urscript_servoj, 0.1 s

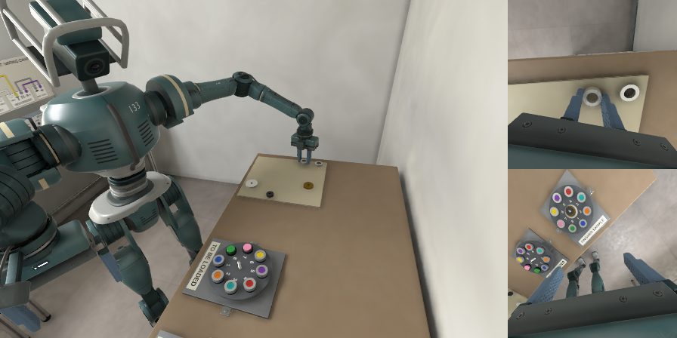R joints 105 51 -89 94 -79 102 -126, 477 -271 1165, 0 0 -100, -18 -98 0, 110. L joints 31 86 -57 73 95 -65 -100, 334 630 889, 0 0 -100, 99 11 0, 32. Torso joints 475. Base. Camera 866 -233 1542, -58 59 -56, 75 66 -9
servoj([1.8397, 0.8985, -1.5544, 1.6364, -1.3827, 1.7827, -2.2053]) # right
rq_move(0) # right
servoj([0.5495, 1.5066, -0.9991, 1.2656, 1.6618, -1.1282, -1.7371]) # left
rq_move(181) # left
set_torso([0.475])
set_base([0.000, 0.000, 0.0000])

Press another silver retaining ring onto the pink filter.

servoj([0.5687, 1.5549, -0.9762, 1.3333, 1.6623, -1.1734, -1.7106]) # left
rq_move(205) # left
